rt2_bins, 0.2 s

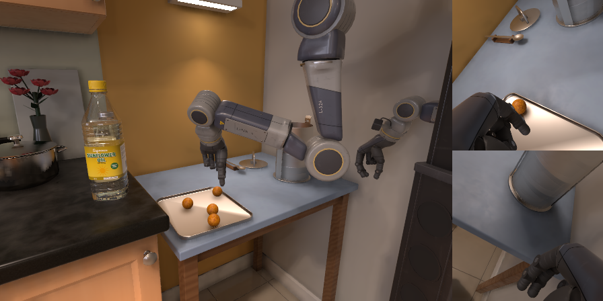R 258 -105 108, -16 -5 -99, 95 26 -17, 25, tips 15 26 124, 23 67 125, 6 67 125, -10 40 66, -21 39 59. L 251 392 129, -11 -9 -99, -97 20 9, 33, tips 15 -13 125, 15 -79 125, 7 -43 75, -10 -40 66, -21 -39 59. Base. Camera -450 499 403, 95 -16 -26, -17 -99 0

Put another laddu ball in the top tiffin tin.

0 128 128 128 128 128 128 188 128 128 128 128 128 128 128 128 128 128 128 128 128 128 128 105 145 104 122 140 141 168 128 128 128 128 128 128 128 128 128 128 128 128 128 128 128 128 128 128
